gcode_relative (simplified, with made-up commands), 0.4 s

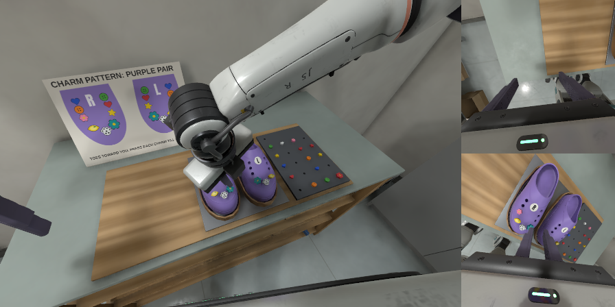R 383 -44 967, 27 -20 -94, 58 -75 33, 26. L 271 368 1022, 0 0 -100, 22 -98 0, 110. Base. Head -7 49. Camera 147 -10 1334, 65 -8 -76, -12 -99 0

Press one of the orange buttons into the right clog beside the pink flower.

T1 G91 G1 X5.0 Y-92.5 Z0.7 A4.7 B3.8 C-7.7 S26.4
